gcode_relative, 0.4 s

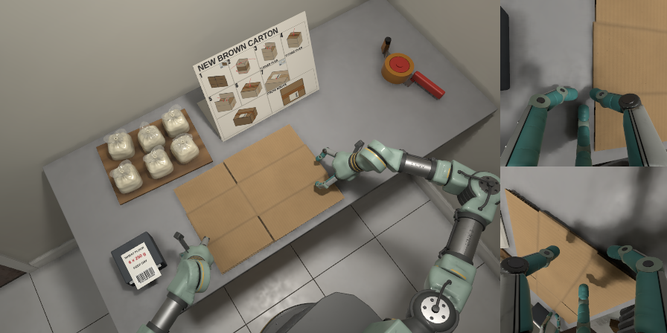R 499 -393 45, 41 23 -88, -90 25 -36, 80, tips 0 -49 147, 42 24 147, -42 24 147. L 565 82 22, 38 -25 -89, 34 -86 38, 22, tips 0 19 146, 16 -9 146, -16 -9 146. Base. Camera 273 124 1252, 31 -26 -92, -65 -76 0

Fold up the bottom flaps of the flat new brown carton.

T1 G91 G1 X0.0 Y0.0 Z0.0 A0.0 B0.0 C0.0 S80.7
T2 G91 G1 X-0.5 Y0.5 Z-3.0
